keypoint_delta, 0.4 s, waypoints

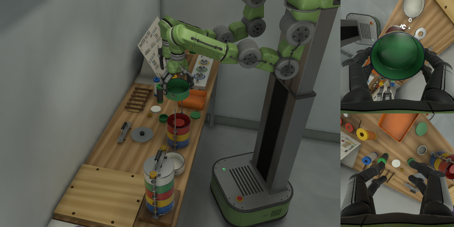R -17 972 1549, 0 100 0, 38 0 -92, 53, tips 18 -34 147, 18 35 147, -18 35 146, -18 -34 147. L 25 892 1278, -1 100 0, -94 -1 -34, 106, tips 19 62 147, 18 -60 147, -18 -59 147, -18 61 147. Base. Camera 1224, 0 63 77, 100 1 0

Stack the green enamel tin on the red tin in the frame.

R497501499503500496500500504t500500500i500500500m500501500r500499500 L494524494516500504487499496t500491501i500514502m500515501r500485502
